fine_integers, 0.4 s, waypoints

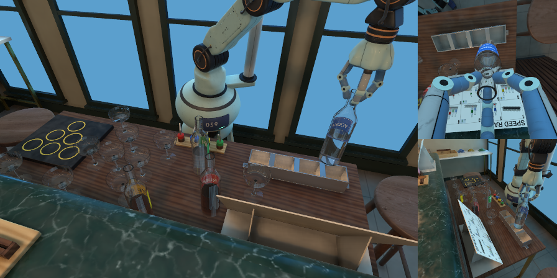R 523 268 369, 1 -1 -100, 92 39 0, 19, tips 0 -17 146, 14 9 145, -16 10 146. Base. Camera 1004 -227 714, -75 16 -64, 21 98 -1
52291,26779,36891,17236,26101,-88,1919,0,-1728,14564,1436,872,14514,-1608,954,14577,0,0,0

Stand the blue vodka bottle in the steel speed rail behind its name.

52968,32431,31514,17790,25759,23,1841,0,1091,12773,-1722,-1008,11928,1739,-1234,11772,1,-1,0
